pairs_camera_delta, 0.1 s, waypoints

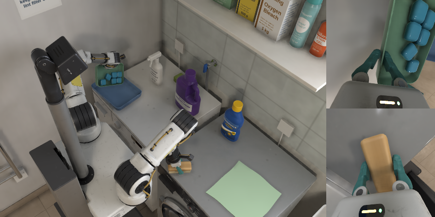R 87 295 1643, 34 60 73, 4 76 -65, 51. L -336 -258 1879, -40 3 92, 13 99 3, 2. Camera 1478, 1 -64 -77

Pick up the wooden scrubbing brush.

R: position x=+5 y=-15 z=-23 rotation rx=+0.3 ry=+0.0 rz=+0.0 grip=-9 | L: position x=-4 y=-4 z=+5 rotation rx=+12.0 ry=-7.6 rz=+12.2 grip=-2
